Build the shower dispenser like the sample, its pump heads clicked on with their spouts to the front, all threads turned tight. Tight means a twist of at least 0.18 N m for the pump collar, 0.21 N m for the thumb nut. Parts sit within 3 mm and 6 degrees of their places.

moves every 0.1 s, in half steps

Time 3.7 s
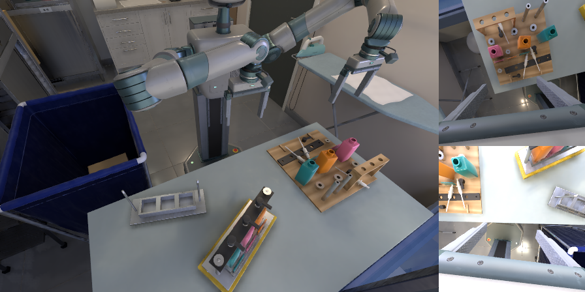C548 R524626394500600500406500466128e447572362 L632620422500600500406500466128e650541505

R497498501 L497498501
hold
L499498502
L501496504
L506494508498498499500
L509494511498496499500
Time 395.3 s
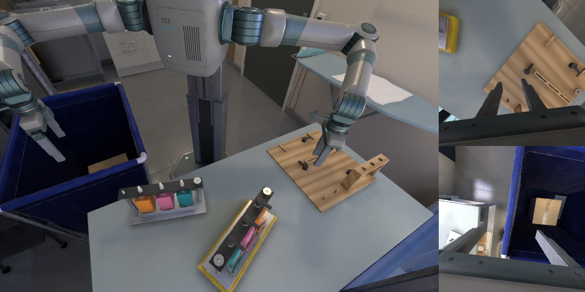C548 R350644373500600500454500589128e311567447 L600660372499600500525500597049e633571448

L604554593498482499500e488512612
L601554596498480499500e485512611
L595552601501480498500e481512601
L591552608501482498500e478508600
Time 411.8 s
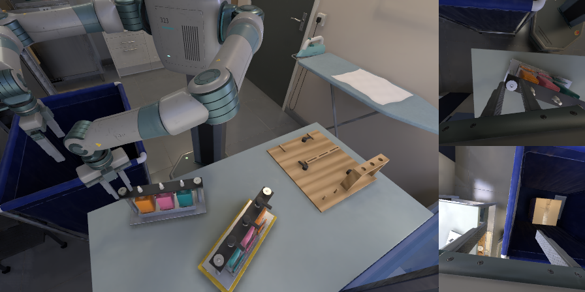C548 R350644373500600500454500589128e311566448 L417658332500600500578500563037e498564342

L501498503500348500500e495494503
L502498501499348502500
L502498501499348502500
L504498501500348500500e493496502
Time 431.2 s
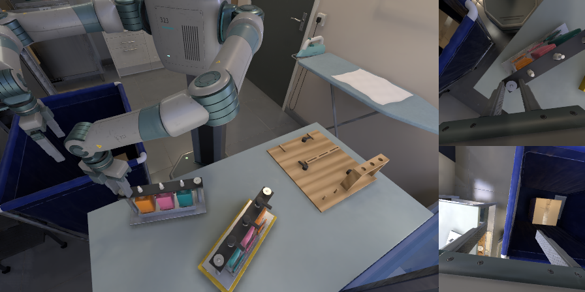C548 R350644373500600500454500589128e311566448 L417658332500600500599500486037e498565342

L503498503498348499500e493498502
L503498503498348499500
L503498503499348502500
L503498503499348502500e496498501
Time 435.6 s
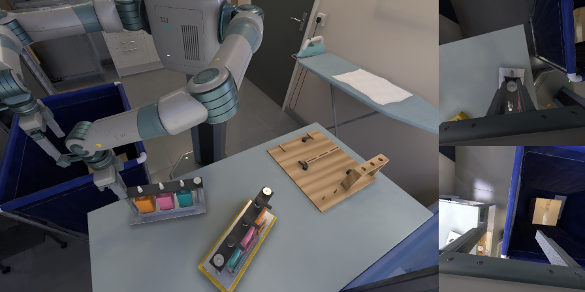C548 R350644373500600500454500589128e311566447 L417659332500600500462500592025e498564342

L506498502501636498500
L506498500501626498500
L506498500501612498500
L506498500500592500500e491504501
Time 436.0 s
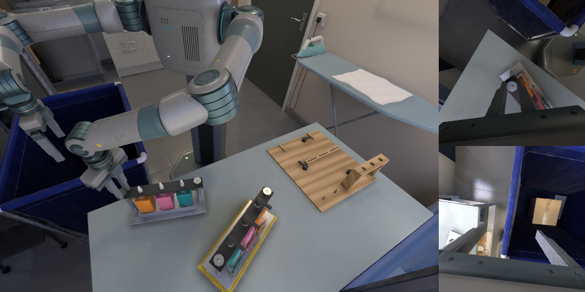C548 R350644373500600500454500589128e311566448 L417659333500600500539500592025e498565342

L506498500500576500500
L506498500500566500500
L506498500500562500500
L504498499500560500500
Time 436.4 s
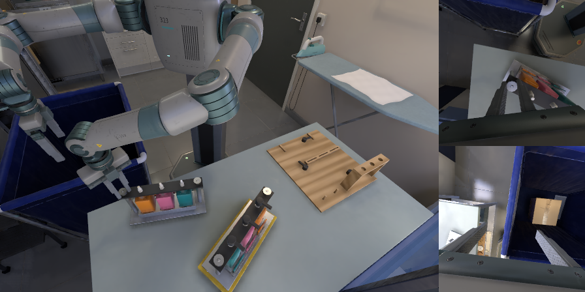C548 R350644373500600500454500589128e311566447 L417659333500600500569500573025e498565342

L504498499500558500500
L504498499500558500500
L504498499500556500500
L504498499498548499500
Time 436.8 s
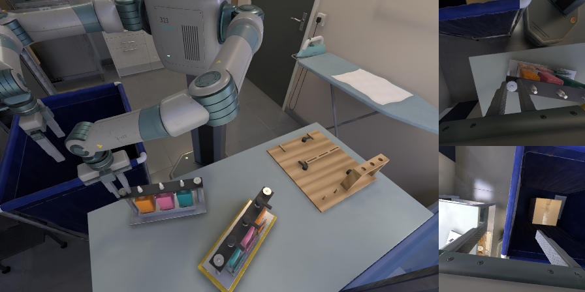C548 R350644373500600500454500589128e311566447 L417659333500600500590500544025e498566342

L504498501500496500500
hold
hold
hold
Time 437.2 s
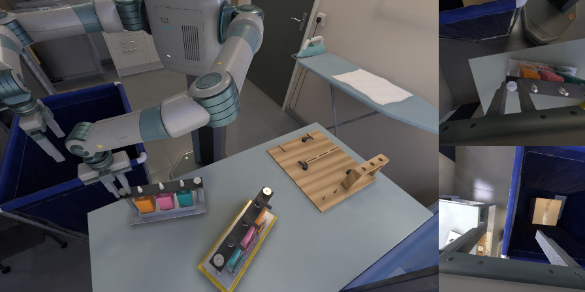C548 R350644373500600500454500589128e311566447 L417659332500600500590500544026e499566342

hold
L503498503500496500514
hold
hold
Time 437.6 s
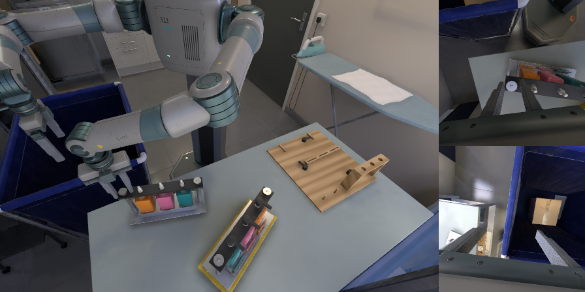C548 R350644373500600500454500589128e311566447 L417659333500600500589500545039e499566342

hold
L502470501
L510444501e509462497
L539422496500496500500
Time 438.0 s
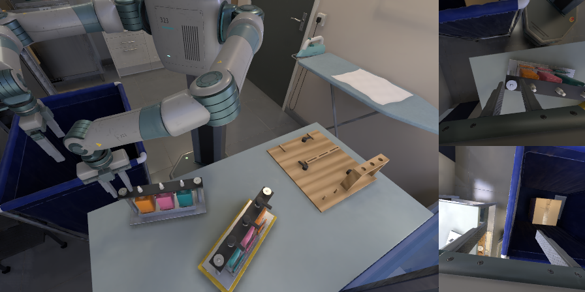C548 R350644373500600500454500589128e311566448 L417656332500600500589500546039e499564342

L578420494500492500500
L614436487500486500500
L638456484500482500507e631470484
L651472482500480500500e638474491
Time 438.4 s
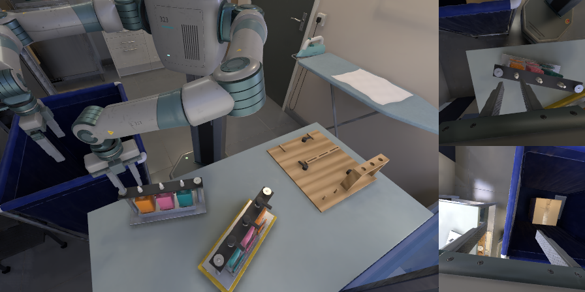C548 R350644373500600500454500589128e311566447 L431645331500600500586500551047e514556339

L655482483502480501500e640480497
L655482483502482501500
L656484486503482499500
L656484486501480498500
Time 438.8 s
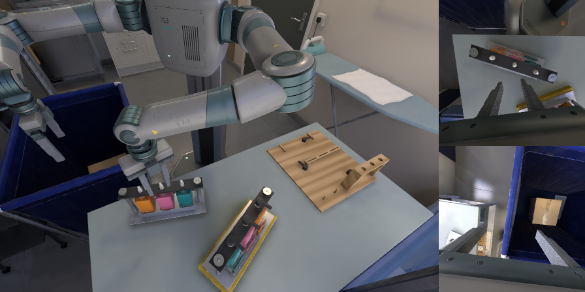C548 R350644373500600500454500589128e311566448 L452643328499600500581501559046e538553339

L657484489501480498500e638488528
L658484493501480498500e636486536
L656484499500480500500
L656482507500478500500
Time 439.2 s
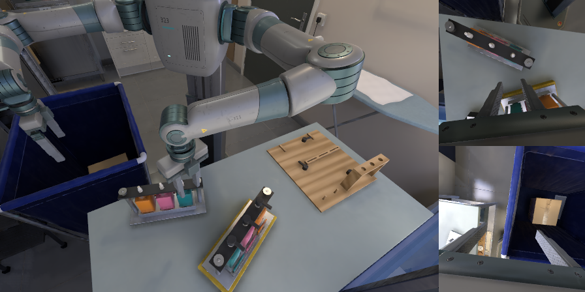C548 R350644373500600500454500589128e311566448 L480640325499600500573501569046e561551345

L655482515500478500500
L655482521501478498500
L654482525501478498500e625498575
L652486531501478498500e626498585
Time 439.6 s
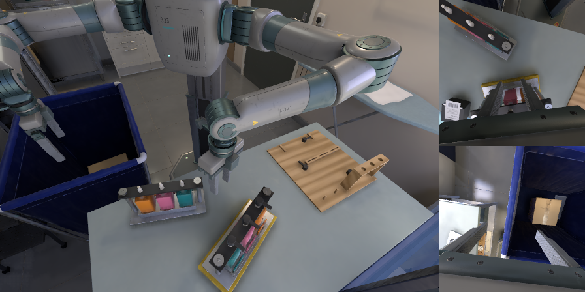C548 R350644373500600500454500589128e311566448 L504637328499600500564501577046e584551356

L653488535501476498500
L649494545501476498500
L647496552501476498500
L644498562500476500500
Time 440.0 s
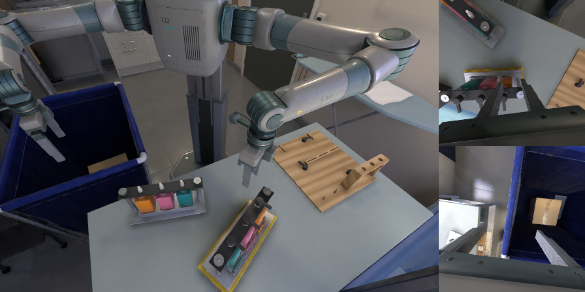C548 R350644373500600500454500589128e311566448 L525636333499600499555501584046e603552372

L639504569500476500500
L630516578502478501500
L624532585503478499500
L616548591501478498500
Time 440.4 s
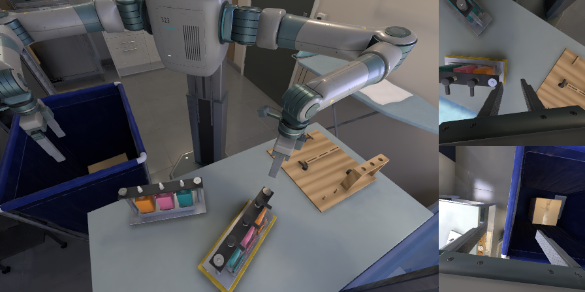C548 R350644373500600500454500589128e311566447 L547637343499600499544501590046e620558393

L610558593501478498500
L605562596501480498500
L604564595501480498500e546532643
L603566597501480498500
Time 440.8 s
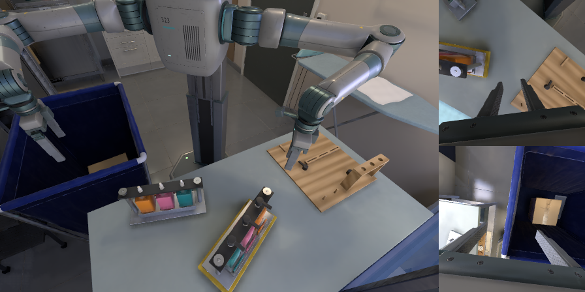C548 R350644373500600500454500589128e311566447 L567648359500600500532500595046e629563416

L600564598500480500500
L597564603500480500500e519520647
L593564608500480500500e511514647
L585562614501480498500e504512647
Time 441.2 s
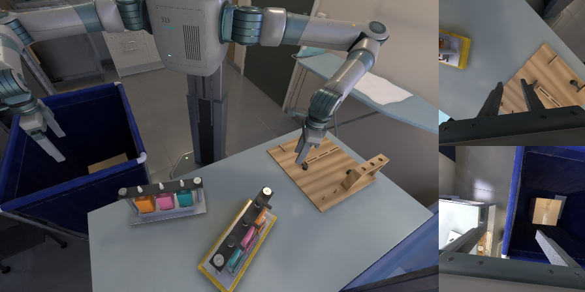C548 R350644373500600500454500589128e311566447 L583658374499600500521501598046e633567440

L578560620501480498500e495508644
L573558625501480498500e489502644
L570558626500482500500e481496641
L570558628500482500500e474494637
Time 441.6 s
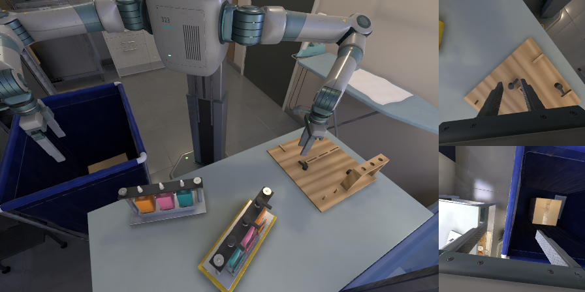C548 R350644373500600500454500589128e311566447 L594667391500600500512500599046e632568463

L570558626500482500500e469492633
L571558629501482498500e464492623
L570558628501482498500e467476601
L570558628501482498500e473458575
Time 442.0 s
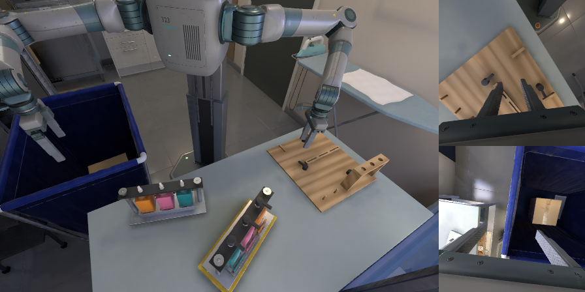C548 R350644373500600500454500589128e311566447 L605677411499600500502500600046e626566483

L567556623500482500500e483442545
L560546606500484500500e487448532
L548536585500488500500e489464528
L531522554
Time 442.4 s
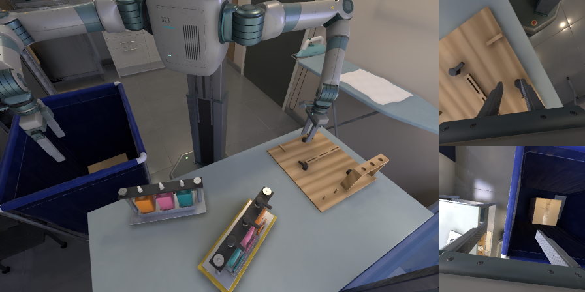C548 R350644373500600500454500589128e311566447 L616686430499600500492500600046e624559490

L515510530501496498500
hold
hold
L501500503
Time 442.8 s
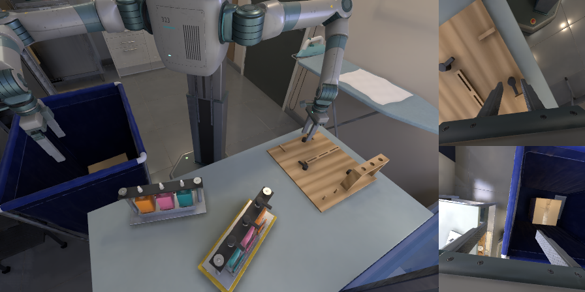C548 R350644373500600500454500589128e311566447 L618688434500600500490500599046e623558492

hold
L501502503
L501518503
L502534501
L502544501500502500500e504540487
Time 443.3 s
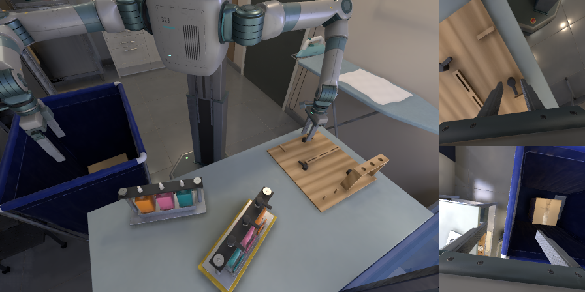C548 R350644373500600500454500589128e311566447 L618689434500600500490500599046e623560491

L500544500
L500530500
L499516502
hold
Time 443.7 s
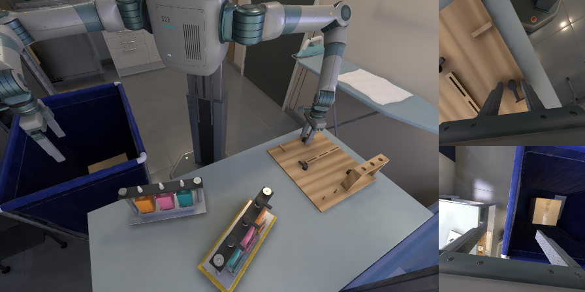C548 R350644373500600500454500589128e311566447 L618695433500600500491500600046e624564489

L499500504500500500469
hold
hold
hold
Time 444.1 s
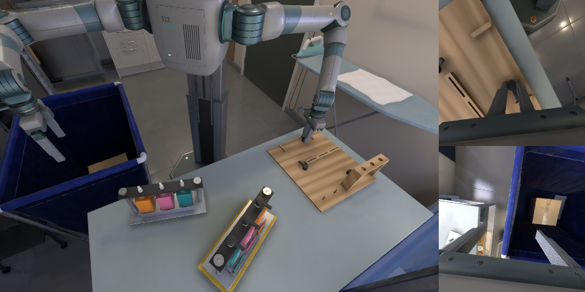C548 R350644373500600500454500589128e311566447 L618696434500600500491500600023e624565489

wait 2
L499500502500500500490
L500496500
L497474495500498500500
L492450485500496500500e501468504
L477430455500492500500e505472491
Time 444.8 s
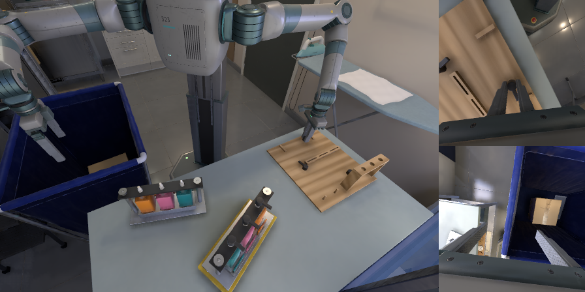C548 R350644373500600500454500589128e311566447 L618692432500600500489500599022e624562489

L460424422498486499500e513484475
L448428395500482500500e522504446
L440434381500480500500e528516429
L438438374499480502500e529520417
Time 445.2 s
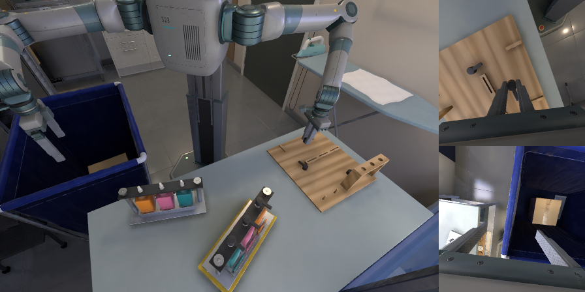C548 R350644372500600500454500589128e311566447 L610680416500600500480500598022e627562483

L438440374499480502500e529524406
L438438374499478502500e526526395
L438438374500478500500e525522384
L434438373498478499500e520520374
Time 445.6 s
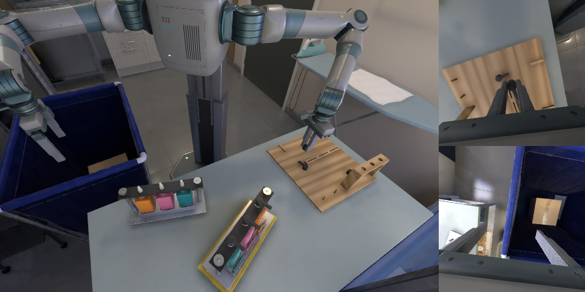C548 R350644373500600500454500589128e311566447 L601672398500600500470500595022e631565468

L432438374498478499500e516516368
L428438380500478500500e511506363
L422436384500478500500e504502358
L415432392500476500500e497496356
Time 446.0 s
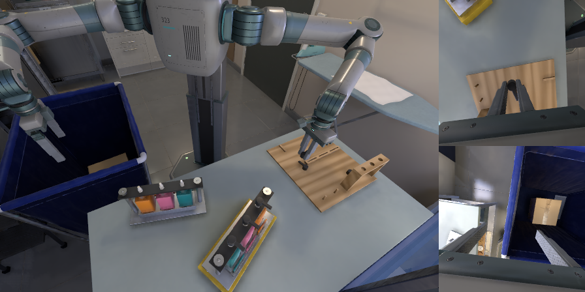C548 R350644372500600500454500589128e311566447 L588661376500600500457500590022e633567447

L408430396498476499500e489494355
L403430403500476500500
L398430406499476502500
L398430407499476502500
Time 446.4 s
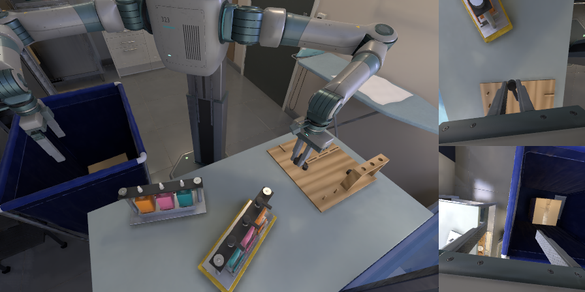C548 R350644372500600500454500589128e311566447 L573651360500600500445500584022e631565424

L397430409499476502500
L395430409500474500500
L395434411500474500500
L388440411500474500500
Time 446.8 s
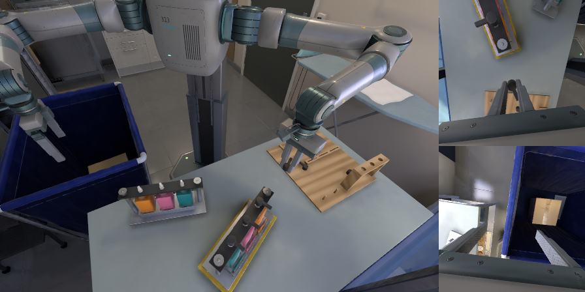C548 R350644372500600500454500589128e311566447 L557640346500600500434500575022e624560401

L383452415498474499500
L373468425498474499500e411458366
L364482432497472501500
L359490443499472502500
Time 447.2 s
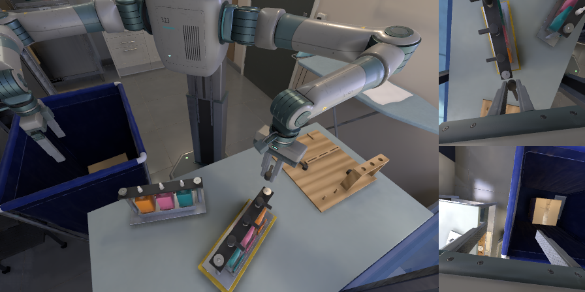C548 R350644372500600500454500589128e311566447 L537635333500600500424500565022e610554380

L354496450499472502500
L351500460499472502500
L349502467499472502500
L347504477497474501500e369490404
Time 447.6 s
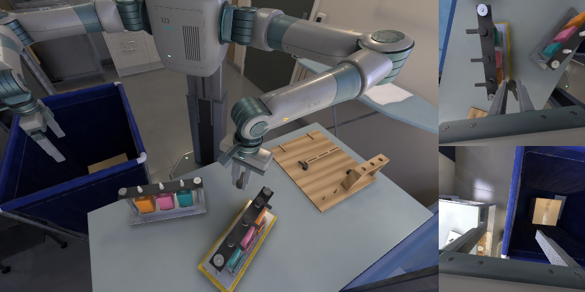C548 R350644372500600500454500589128e311566447 L514635326500600500415500552022e592551362

L347506486497474501500e366490414
L346508496499474502500e364494422
L346508502499474502500e361496431
L346508508499476502500
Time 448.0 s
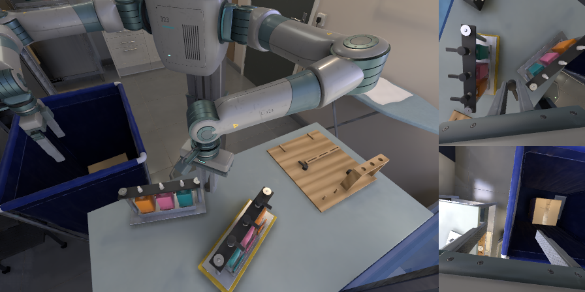C548 R350644373500600500454500589128e311566447 L489637325500600500408500539022e571549349

L348510515499476502500
L347510517499478502500
L347508517499478502500e354508463
L347510517499478502500e352510470
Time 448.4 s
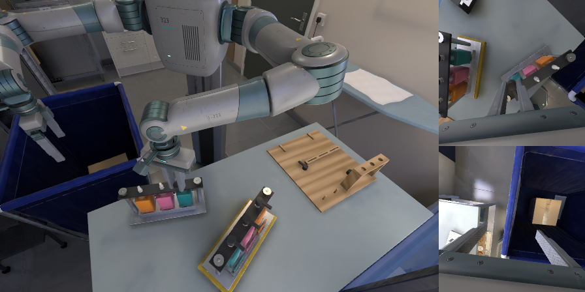C548 R350644373500600500454500589128e311566448 L468639327500600500404500529022e549550342

L347510517499476502500e347508479
L349510518499476502500e351516487
L353508517497478501500e352516496
L375506516497480501500
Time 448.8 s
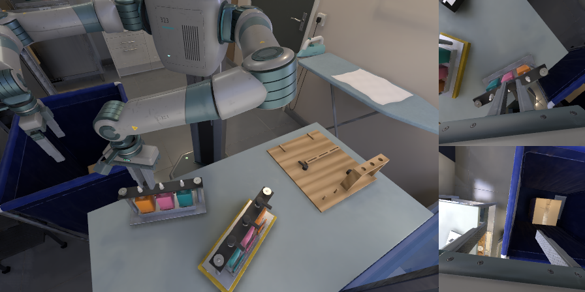C548 R350644373500600500454500589128e311566448 L441641329500600500401500515022e526551339

L403506514499484502500
L440502510499490502500
L471500505
hold
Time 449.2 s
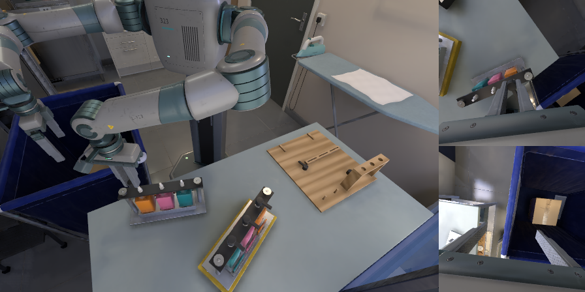C548 R350644373500600500454500589128e311566448 L430641331500600500400500509022e513553340

hold
hold
hold
L503514511
L504532520
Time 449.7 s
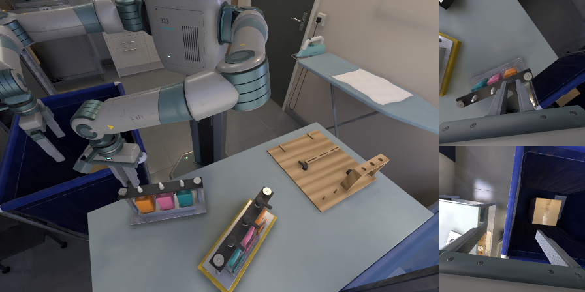C548 R350644373500600500454500589128e311566448 L430642331500600500400500509022e513553340

L506550527
L506558525
L506552519
L504538512
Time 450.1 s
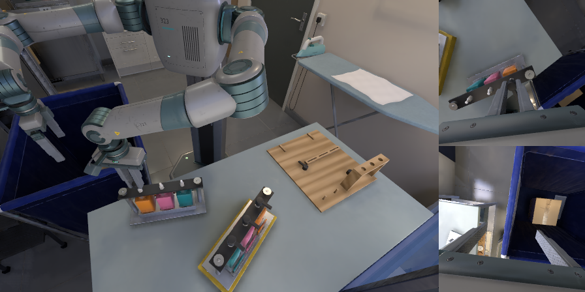C548 R350644373500600500454500589128e311566448 L431649334500600500400500509022e513558339

L502522507
L503510503e492504499
L503510503
hold
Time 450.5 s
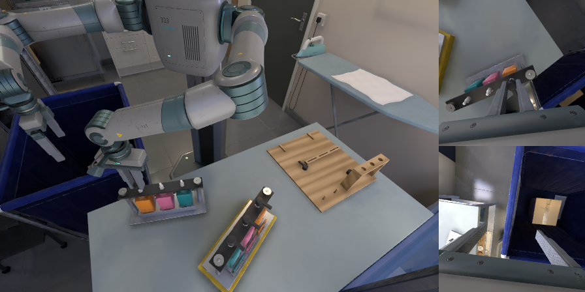C548 R350644373500600500454500589128e311566448 L431652335500600499400500509022e512559339

hold
hold
L503504503
L503498503
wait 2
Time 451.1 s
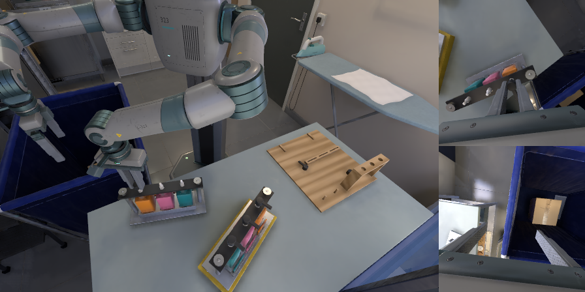C548 R350644373500600500454500589128e311566447 L431652335500600500400500509022e512558339

hold
hold
L503500503
L504502501
L504506501
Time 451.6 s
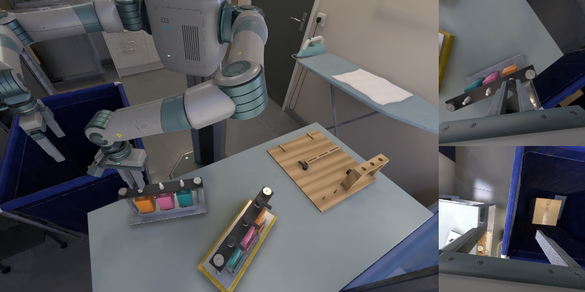C548 R350644373500600500454500589128e311566448 L431652335500600500400500509022e512558339

L502508501
L502508501
hold
hold
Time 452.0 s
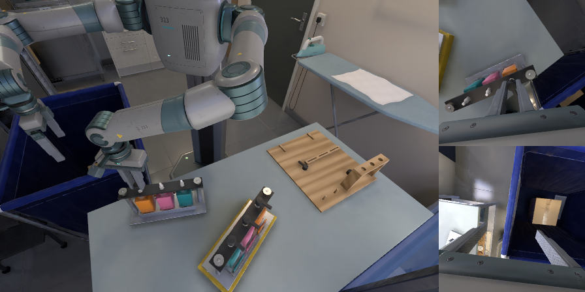C548 R350644373500600500454500589128e311566448 L431652335500600500400500509022e512559339

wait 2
L504506501
hold
L503504499
hold
L499506502
L501506504
L503504505
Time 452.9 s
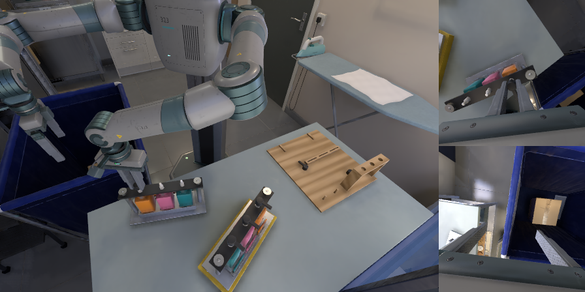C548 R350644373500600500454500589128e311566447 L430652335500600500400500509022e512559339

hold
L505504504
hold
L505504504
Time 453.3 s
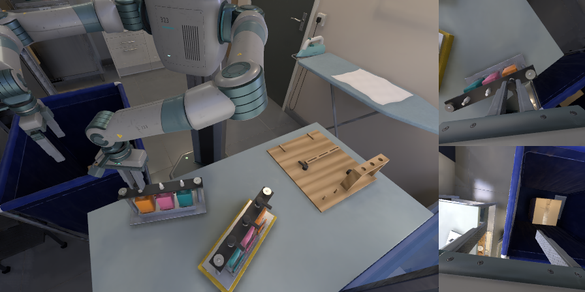C548 R350644373500600500454500589128e311566447 L431652335500600500400500509022e512559339

L506506502
L506504500
hold
L507506498
